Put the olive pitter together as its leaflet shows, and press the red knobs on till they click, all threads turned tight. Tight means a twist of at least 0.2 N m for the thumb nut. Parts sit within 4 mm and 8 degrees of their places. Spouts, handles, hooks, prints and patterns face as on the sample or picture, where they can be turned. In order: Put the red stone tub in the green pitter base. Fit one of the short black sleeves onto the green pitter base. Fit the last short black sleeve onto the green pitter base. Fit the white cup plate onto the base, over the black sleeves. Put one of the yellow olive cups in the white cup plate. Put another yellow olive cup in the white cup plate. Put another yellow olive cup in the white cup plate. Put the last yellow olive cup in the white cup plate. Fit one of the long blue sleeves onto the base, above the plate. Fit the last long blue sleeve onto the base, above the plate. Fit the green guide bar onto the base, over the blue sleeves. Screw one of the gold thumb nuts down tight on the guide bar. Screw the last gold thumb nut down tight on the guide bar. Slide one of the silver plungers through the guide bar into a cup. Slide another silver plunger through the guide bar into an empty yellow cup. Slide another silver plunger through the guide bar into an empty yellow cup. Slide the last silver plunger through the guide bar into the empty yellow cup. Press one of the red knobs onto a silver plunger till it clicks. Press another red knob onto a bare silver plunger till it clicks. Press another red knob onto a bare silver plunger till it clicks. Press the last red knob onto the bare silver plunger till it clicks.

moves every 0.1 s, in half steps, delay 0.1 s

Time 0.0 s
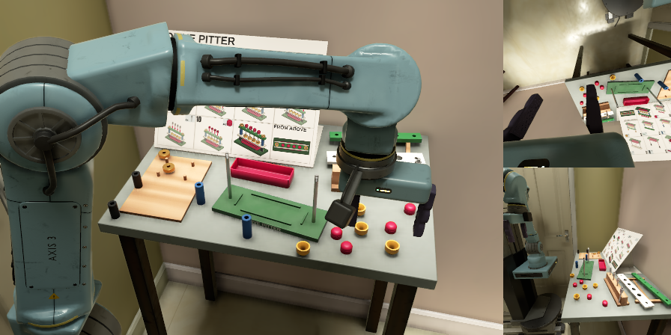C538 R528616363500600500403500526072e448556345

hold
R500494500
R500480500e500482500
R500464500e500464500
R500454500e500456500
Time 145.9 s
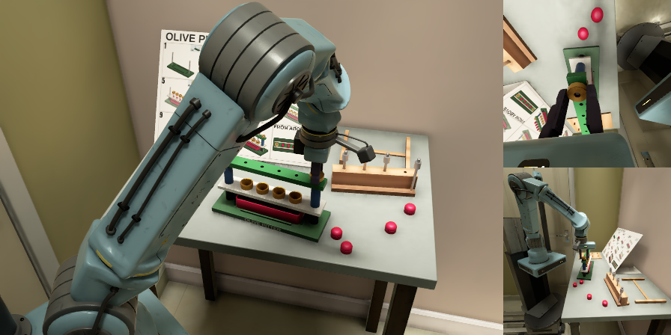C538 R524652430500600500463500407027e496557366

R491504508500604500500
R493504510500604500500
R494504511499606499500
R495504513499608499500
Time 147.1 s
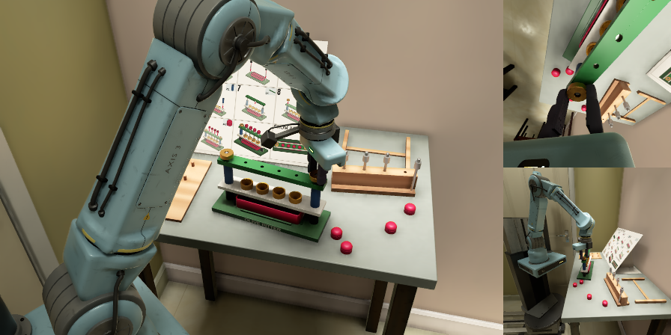C538 R524652436500600500482501598027e481554385

R513502502500610500500
R511502498500608500500
R512502495500610500500
R510502493500612500500
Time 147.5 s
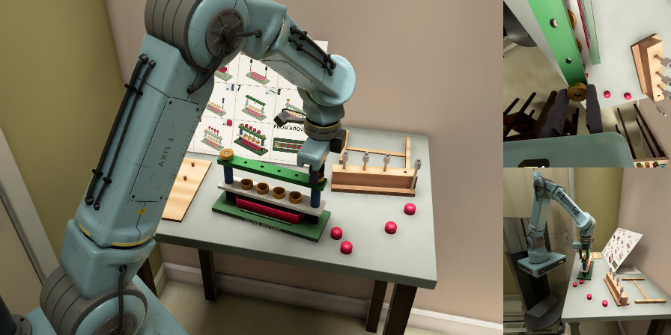C538 R527652436500600499553500585027e479554388

R509502492500612500500
R506502489500610500500
R503502489500608500500e485500514
R502502490500598500500e487500512
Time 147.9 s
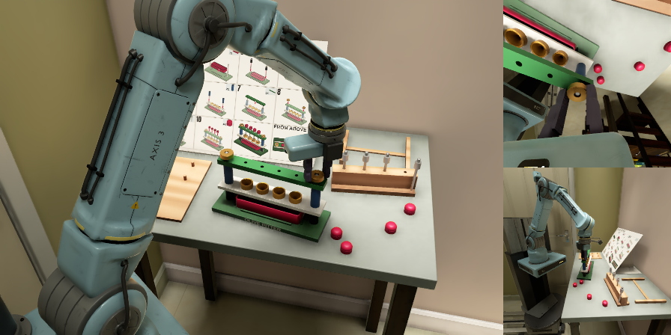C538 R528652433500600500599500517027e475554393

R499502493500570500500e488500511
R499502496500544500500
R499502496500538500500
R499502496500536500500
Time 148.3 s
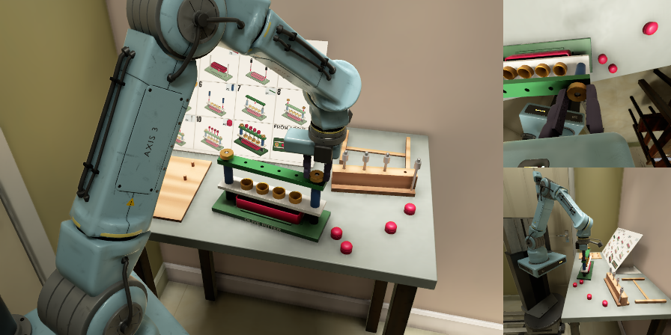C538 R528652431501600500594499467027e472554395

R499502496500536500500
R499502496500542500500
R496502496500556500500
R496502496500556500500
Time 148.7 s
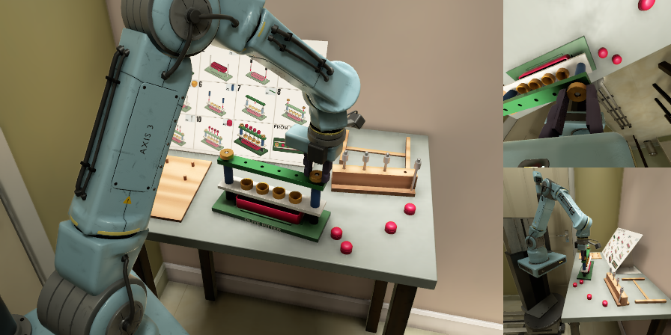C538 R528652430501600500575499434027e469554397

R497502497500532500500
hold
hold
R500502500500498500510
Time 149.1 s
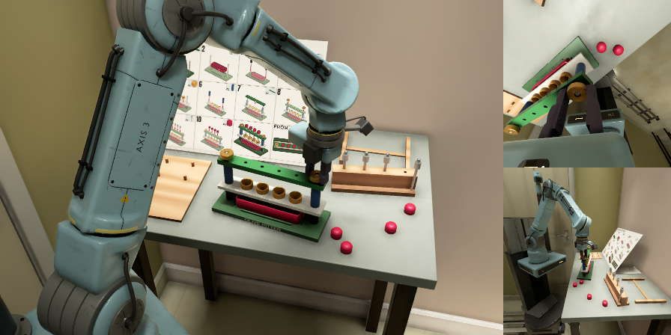C538 R527652430501600500565499424027e468554398

R500502500500498500509
hold
hold
R501500501500498500500
